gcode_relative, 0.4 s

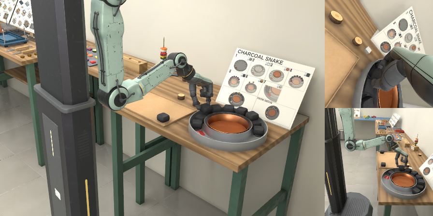R 543 -46 78, 2 -34 -94, 100 4 0, 26, tips 20 26 148, 19 87 150, 8 54 76, -13 52 68. Base. Camera -647 -1196 836, 57 70 -43, 78 -63 3

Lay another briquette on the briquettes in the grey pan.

G91 G1 X-0.3 Y0.1 Z-14.6 A0.0 B0.0 C0.0 S10.6
